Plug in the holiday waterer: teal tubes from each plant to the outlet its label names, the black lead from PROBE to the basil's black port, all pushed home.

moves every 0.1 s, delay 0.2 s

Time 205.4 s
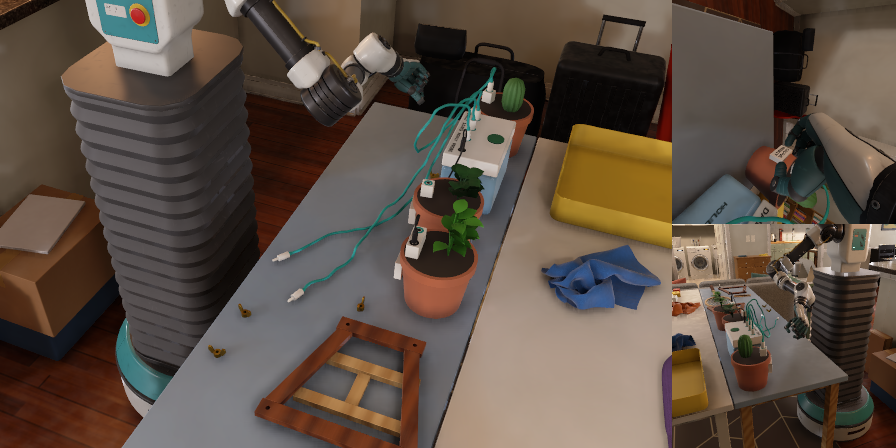C539 R560726653571567477507526596015t517526606i517568608m506544574r490540566l478540559e506675568

R480514496489492513500
R480513497490491513500
R480512498491491512500
R483510498492492511500
R486509498493493509500
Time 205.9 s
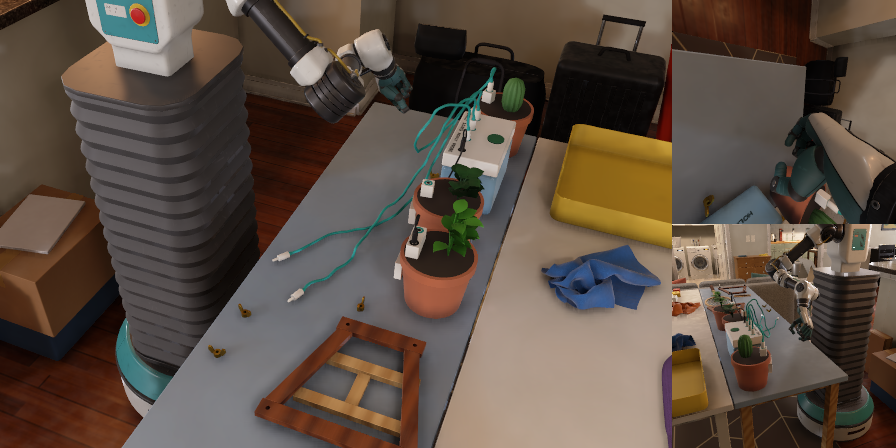C539 R548732650558577473486543589015t517526606i517568608m506544574r490540566l478540559e508673568

R490507499495494507500
R493506500497496505500
R497504501498498503500
hold
hold
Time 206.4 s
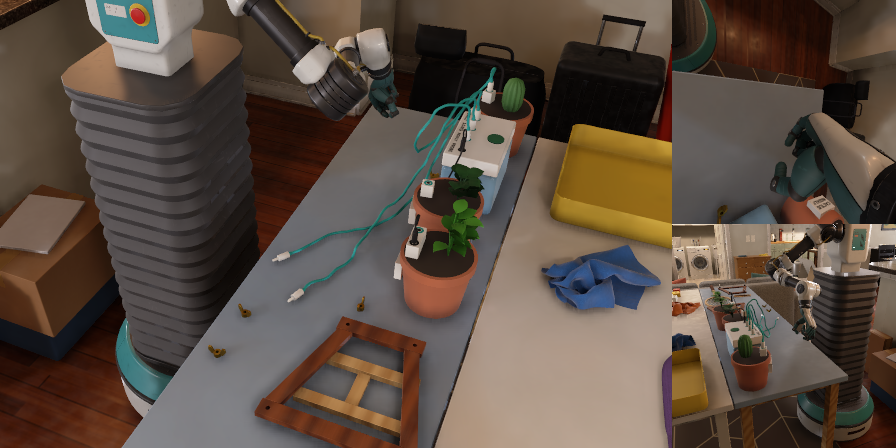C539 R541735648551581471471548583015t517526606i517568608m506544574r490540566l478540559e509673569

hold
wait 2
B494499496
B484497490
B471496483
B461495478
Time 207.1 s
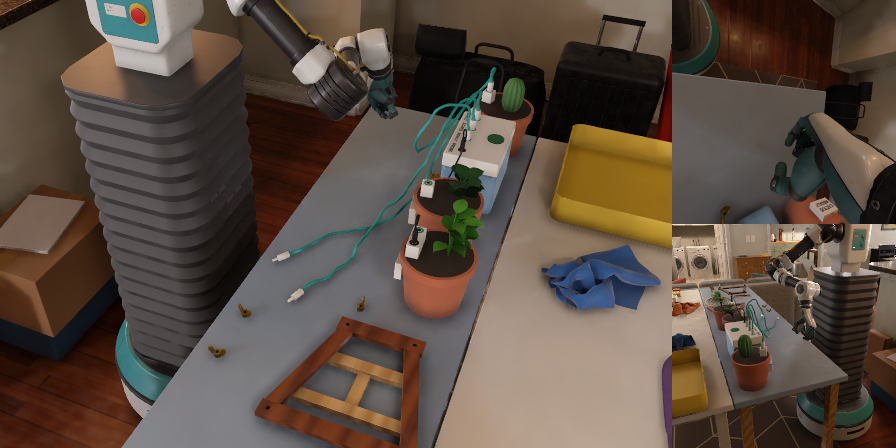C539 R540735645550581470472549583015t517526606i517568608m506544574r490540566l478540559e508672565

B451494472
R501501499 B444492467
B440492465
B438492463
R502503503 B439493463
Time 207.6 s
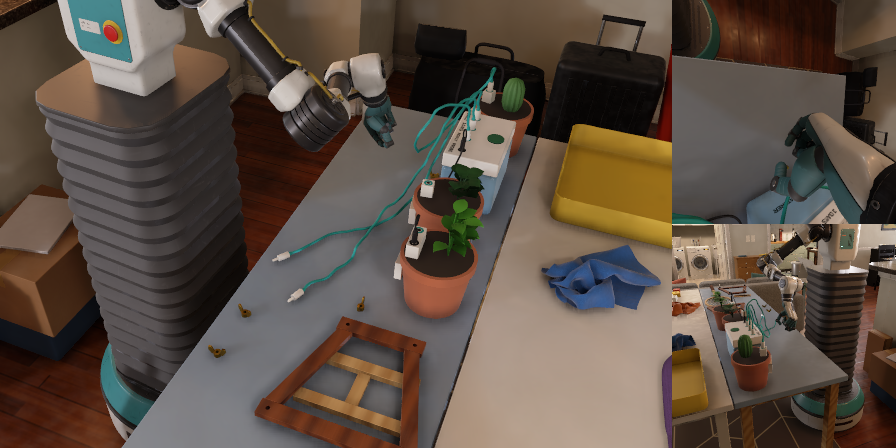C539 R535735603547581465481548585015t517526606i517568608m506544574r490540566l478540559e495671528

B441493465
B445493468
B452493472
B460494476
R504504503 B471496482
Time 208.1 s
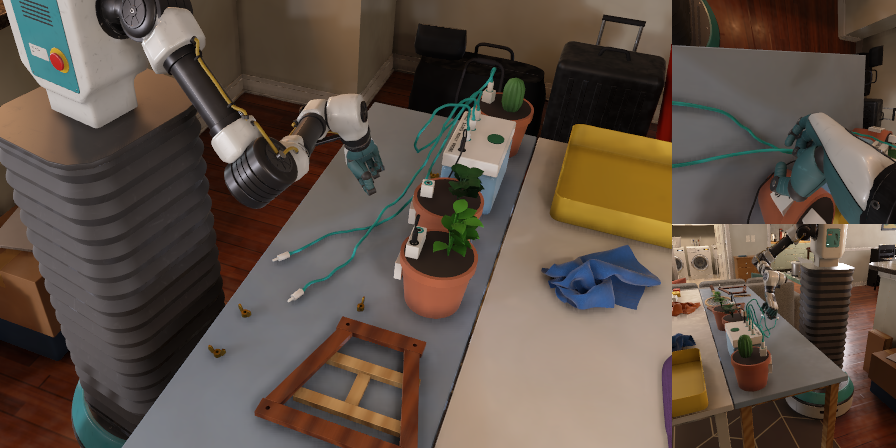C539 R522735557542581459492548587015t517526606i517568608m506544574r490540566l478540559e473673489

B482498489
hold
R504504503
R505505503
hold
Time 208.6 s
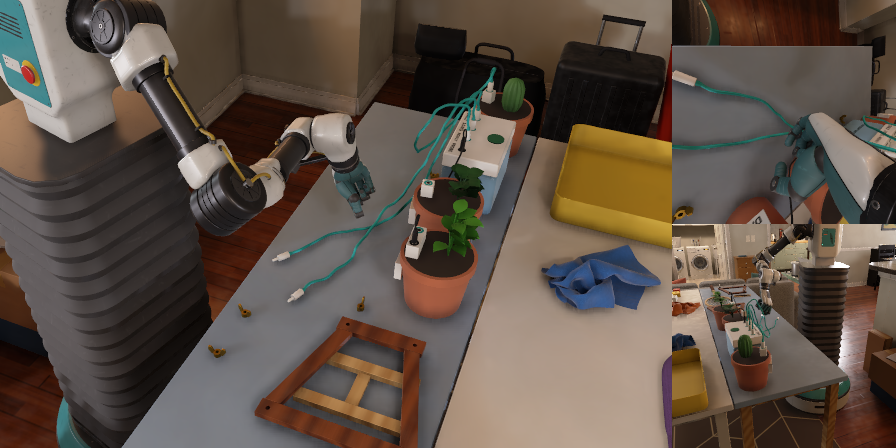C539 R518735546541581458495548588015t517526606i517568608m506544574r490540566l478540559e465674480

hold
hold
R501502499
R502502501
hold
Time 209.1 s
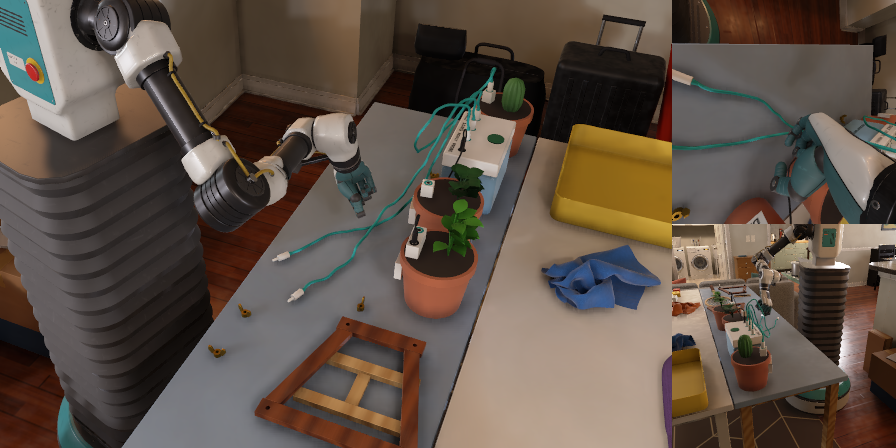C539 R518735545541581458495548587015t517526606i517568608m506544574r490540566l478540559e466673479

hold
R501503502
R495503503498497503500
R489505504496494507500
R485507502495491510500
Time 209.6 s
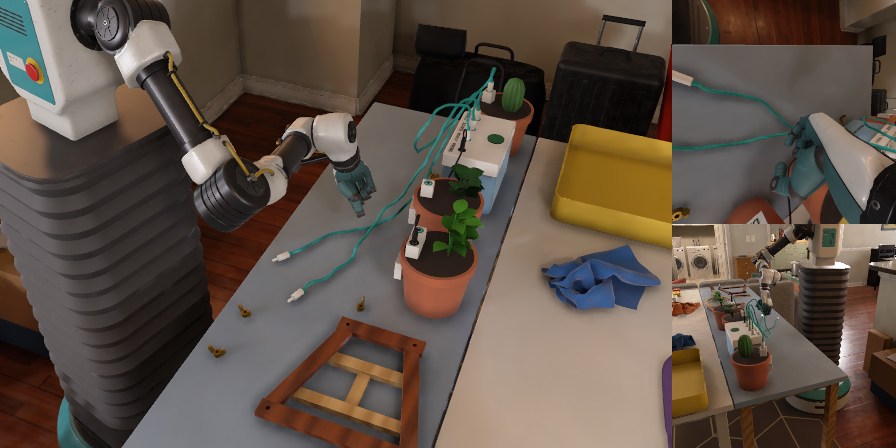C539 R517735546540581458493549587015t517526606i517568608m506544574r490540566l478540559e466673479

R483510499494489513500
R484512495494488514500
R485513491494488515500
R486513488495489515500
R487513486496490516500
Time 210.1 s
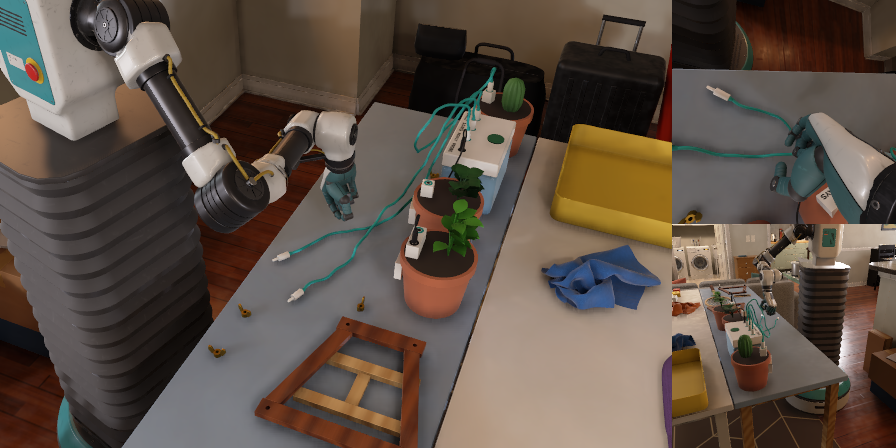C539 R508739544530585456466552578015t517526606i517568608m506544574r490540566l478540559e466676482

R488513484497491516500
R489512482497491517500
R490510481498492517500
R492509480499493517500
R493507477501494518500
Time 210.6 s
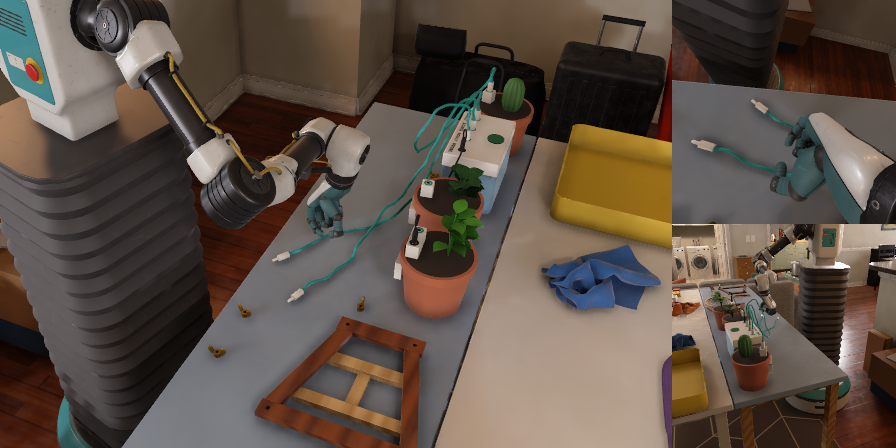C539 R499744535513589456439542567015t517526606i517568608m506544574r490540566l478540559e469673481

R494505476502495518500
R496503476503497518500
R498501476505499517500
R502500478506501515500
R505501482506503512500
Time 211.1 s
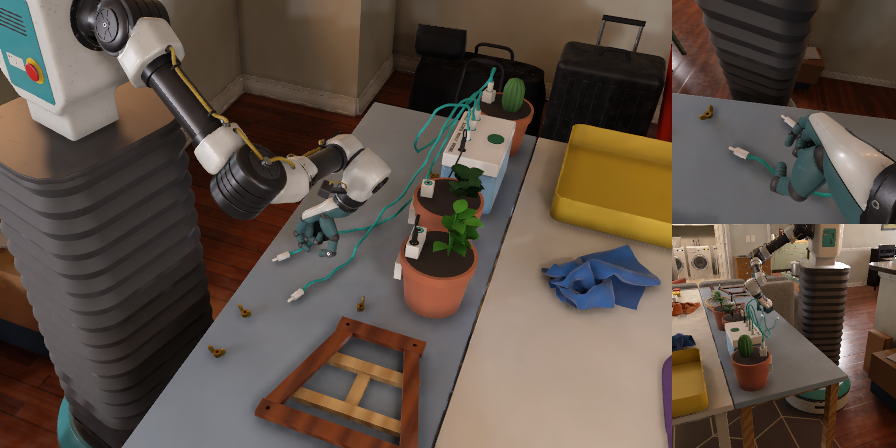C539 R493745524490591459425519563015t517526606i517568608m506544574r490540566l478540559e473667480

R506505488505503509500
R506507492503502506500
R506507496
R506505499500501500500
hold
